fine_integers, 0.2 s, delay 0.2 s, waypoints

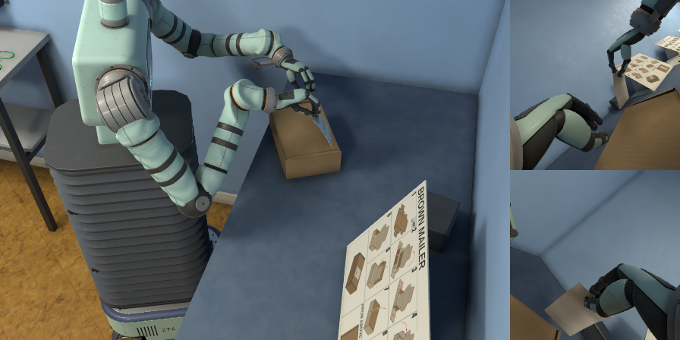R 510 -108 194, 63 -4 -77, 77 -5 63, 0, tips 13 34 103, 17 42 105, 3 43 104. L 514 54 135, 23 -59 -77, -59 55 -60, 14, tips 13 -26 104, 17 -53 106, 3 -53 105. Base. Camera 276 -1290 1173, 4 71 -70, 99 -10 -4
51049,-10768,19400,18778,17538,6284,0,1319,3405,10346,1729,4227,10460,316,4269,10413,51373,5437,13523,-10543,27569,-10582,1379,1265,-2623,10429,1732,-5268,10563,349,-5256,10528,0,0,0

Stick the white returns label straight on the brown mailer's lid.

50487,-3304,19370,17764,18933,6743,0,1293,4514,9887,1681,3434,10092,372,3906,10230,51200,4851,13258,-7215,27151,-9935,1365,1287,-2648,10487,1730,-5290,10569,383,-5264,10495,-1,0,1
